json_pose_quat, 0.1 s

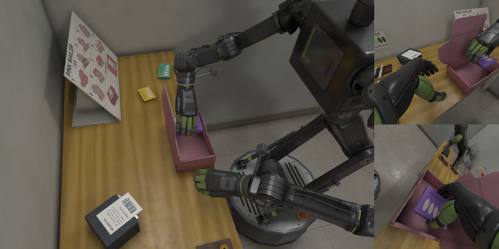R 499 -44 860, 12 0 -99, 4 100 0, 79, tips 16 -1 124, 21 93 125, 4 94 126, -13 93 122, -28 89 109. L 478 198 887, 0 -57 -82, -97 20 -14, 64, tips 15 -7 125, 21 -86 125, 4 -87 125, -12 -87 122, -27 -89 109. Base. Camera 688 620 1680, -17 -62 -77, -97 23 4
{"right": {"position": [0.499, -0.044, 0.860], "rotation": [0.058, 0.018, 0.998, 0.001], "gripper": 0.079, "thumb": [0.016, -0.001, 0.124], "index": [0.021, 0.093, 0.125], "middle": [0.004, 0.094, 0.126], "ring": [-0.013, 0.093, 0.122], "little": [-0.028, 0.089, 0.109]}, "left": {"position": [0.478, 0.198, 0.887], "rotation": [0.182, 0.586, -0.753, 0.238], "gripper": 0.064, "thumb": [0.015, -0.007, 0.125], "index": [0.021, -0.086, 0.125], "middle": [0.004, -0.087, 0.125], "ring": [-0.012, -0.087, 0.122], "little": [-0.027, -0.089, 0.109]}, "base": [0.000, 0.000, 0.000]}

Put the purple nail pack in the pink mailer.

{"right": {"position": [0.500, -0.015, 0.829], "rotation": [0.058, 0.001, 0.998, 0.001], "gripper": 0.064, "thumb": [0.015, 0.015, 0.125], "index": [0.021, 0.083, 0.126], "middle": [0.004, 0.090, 0.126], "ring": [-0.012, 0.090, 0.122]}, "left": {"position": [0.479, 0.198, 0.887], "gripper": 0.065}}
